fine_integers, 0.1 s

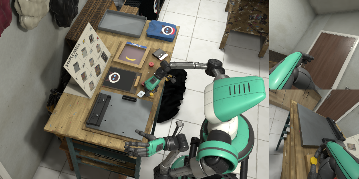R 476 -260 22, 3 2 -100, 60 80 3, 9, tips 17 29 105, 18 63 107, 7 43 71, -9 40 63, -21 39 57. L 448 326 458, 99 -12 -9, -15 -89 -44, 96, tips 15 12 123, 21 -106 124, 4 -106 125, -13 -107 122, -28 -104 102. Base. Camera 302 985 1640, 14 -61 -78, -96 -26 4
47562,-25951,2233,9851,29592,455,911,1699,2918,10493,1793,6324,10678,650,4334,7115,-948,3989,6316,-2078,3895,5684,44779,32556,45757,-20769,6170,-19586,9600,1501,1195,12310,2112,-10564,12424,395,-10617,12530,-1257,-10691,12154,-2815,-10437,10222,0,0,0

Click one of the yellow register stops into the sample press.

47622,-25726,1340,9854,29670,481,1190,1699,2618,10493,1793,6424,10678,650,4339,7241,-952,3996,6422,-2178,3895,5784,45027,32582,45674,-20788,6173,-19570,9600,1500,1195,12310,2112,-10562,12425,395,-10616,12531,-1257,-10692,12153,-2815,-10437,10222,2,23,5
